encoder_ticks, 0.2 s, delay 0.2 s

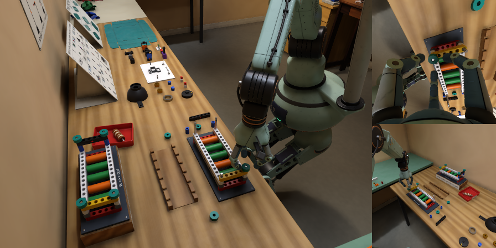R joints -45 28 94 -10 50 93, 360 367 103, 0 0 -100, 74 -67 0, 42, tips 0 -29 146, 25 14 147, -25 15 147. Torso joints 151. Base. Camera 647 838 683, -17 -75 -64, -97 25 -3
1541,2368,3115,1932,2622,3101,42,0,-29,146,25,14,147,-25,15,147,151,0,0,2048

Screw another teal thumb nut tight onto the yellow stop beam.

1549,2428,2999,1939,2677,2670,42,0,-29,147,25,14,147,-25,15,147,151,0,0,2048
